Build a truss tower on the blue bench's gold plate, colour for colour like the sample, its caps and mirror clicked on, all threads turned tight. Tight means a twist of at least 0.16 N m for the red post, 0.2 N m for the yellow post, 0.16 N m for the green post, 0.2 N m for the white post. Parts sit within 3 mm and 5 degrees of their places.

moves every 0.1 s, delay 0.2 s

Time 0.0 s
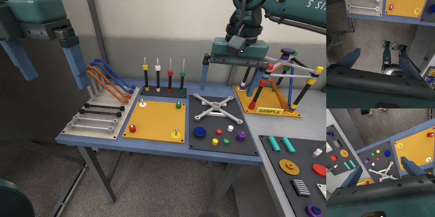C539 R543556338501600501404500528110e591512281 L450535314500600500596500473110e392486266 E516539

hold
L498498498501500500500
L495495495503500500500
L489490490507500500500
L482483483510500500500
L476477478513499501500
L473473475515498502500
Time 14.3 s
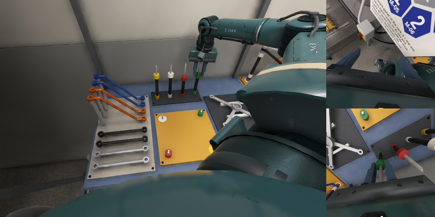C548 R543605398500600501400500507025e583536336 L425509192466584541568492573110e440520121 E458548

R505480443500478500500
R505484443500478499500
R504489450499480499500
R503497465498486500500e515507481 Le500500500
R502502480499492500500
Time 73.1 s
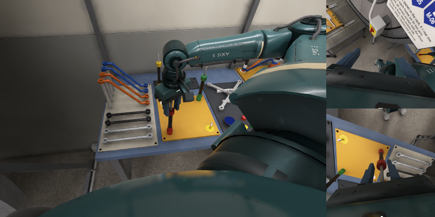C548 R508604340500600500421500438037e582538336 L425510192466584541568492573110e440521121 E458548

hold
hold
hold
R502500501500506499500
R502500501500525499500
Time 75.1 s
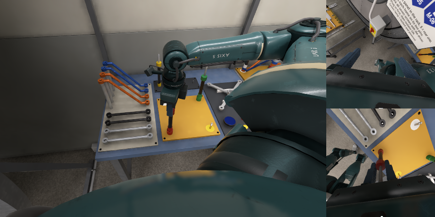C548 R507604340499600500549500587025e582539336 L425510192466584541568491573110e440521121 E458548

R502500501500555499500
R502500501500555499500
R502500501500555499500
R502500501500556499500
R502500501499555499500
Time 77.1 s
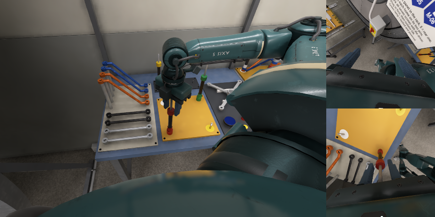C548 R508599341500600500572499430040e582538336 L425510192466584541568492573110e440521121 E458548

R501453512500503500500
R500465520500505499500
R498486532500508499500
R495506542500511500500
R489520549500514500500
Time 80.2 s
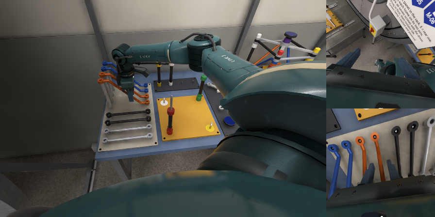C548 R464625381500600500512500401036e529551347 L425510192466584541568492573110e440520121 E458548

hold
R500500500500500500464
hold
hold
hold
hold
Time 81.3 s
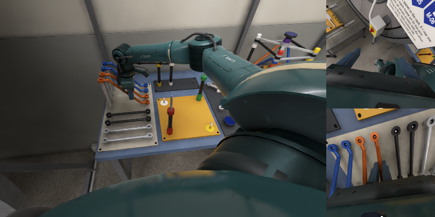C548 R463622381500600500512500401010e529550347 L425510192466584541568492573110e440520121 E458548

R530476485
R543474479
R552475474
R555475473
R555477472499499499500
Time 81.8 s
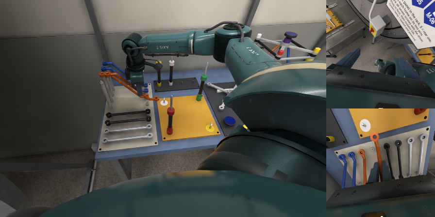C548 R481610372499600500512500401010e552543348 L425510192466584541568492573110e440520121 E458548

R554479472
R555482472500500499500
R557484472
R556488471
R556494471
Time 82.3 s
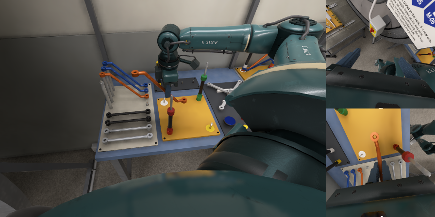C548 R511599356499600501512501401010e583538336 L425510192466584541568492573110e440520121 E458548

R551504474
R539517480
R526522487
R512518494e507501491
R504512498
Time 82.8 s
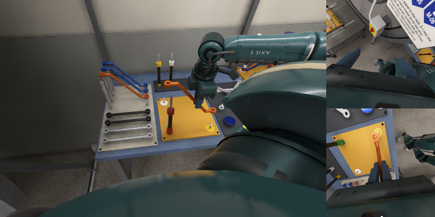C548 R534603344499600500512500401010e602534317 L425510192466584541568492573110e440520121 E458548

hold
R500502500
hold
hold
hold
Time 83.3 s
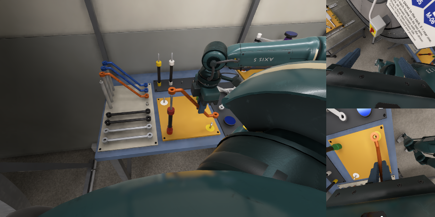C548 R535606344500600500512500401010e603534316 L425509192466584541568492573110e440520121 E458548

R500506500
R500514500500501500500
R500519500
R500520500
R500520501501500501500
R499521500
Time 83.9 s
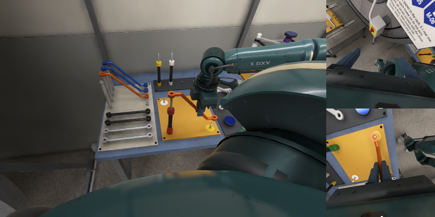C548 R535612344500600500511500401010e602535318 L425509192466584541568492573110e440520121 E458548

R499521500
R500520500
R500518500
R500514500
R500508501
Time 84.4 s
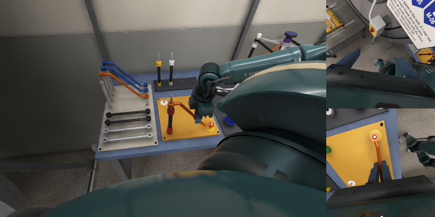C548 R535624344499600500511500401010e599536321 L425509192466584541568492573110e440520121 E458548

hold
hold
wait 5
R500500500500500500526
hold
hold
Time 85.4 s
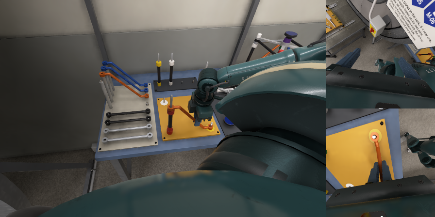C548 R535626344499600500511501401010e598536322 L425509192466584541568492573110e440520121 E458548

R500500500
hold
hold
R500497500
R500489500
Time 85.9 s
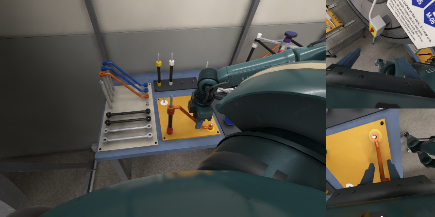C548 R535626344499600500511501401036e598536322 L425509192466584541568492573110e440520121 E458548

R498475501
R495458503
R488449508
R477449516500500499500
R465456523
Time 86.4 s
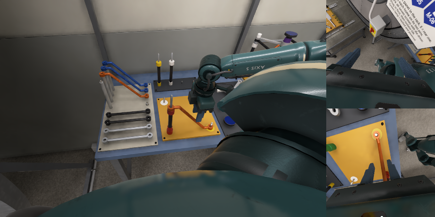C548 R532610346499600501511501401036e600535320 L425509192466584541568492573110e440520121 E458548

R455470529
R449483533499500500500
R446493536e447505539
R445501536
R446508536
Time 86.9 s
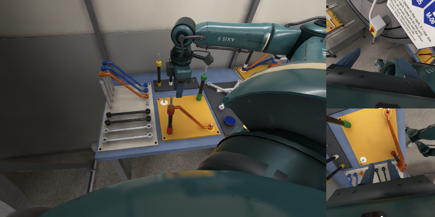C548 R508595361500600499511499401036e580538338 L425509192466584541568492573110e440520121 E458548

R446513535
R447516535
R446518535
R447519534
R452519532500500501500
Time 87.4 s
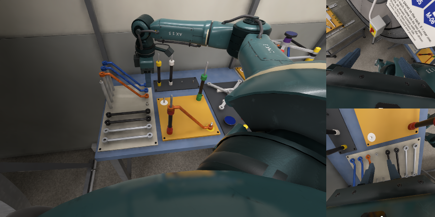C548 R480602380500600500511499401036e548543349 L425509192466584541568492573110e440520121 E458548

R462520526
R474520519
R488518510
R497514504
R501508501
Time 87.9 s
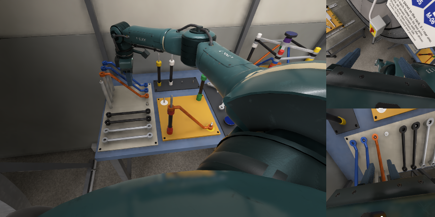C548 R462611392500600499511499401036e522547347 L425509192466584541568492573110e440520121 E458548

hold
hold
hold
hold
R500506500
R500513500
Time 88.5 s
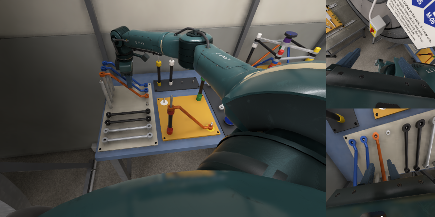C548 R462613392499600500512500401036e522548346 L425509192466584541568492573110e440520121 E458548

R500520500
R500522500500499500500
R501519499
R500511500
R500506500
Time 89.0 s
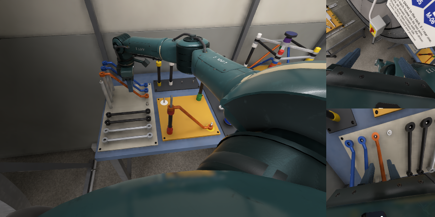C548 R462622392500600500512500401036e520552345 L425509192466584541568492573110e440520121 E458548

hold
hold
hold
hold
R500500500500500499464
hold
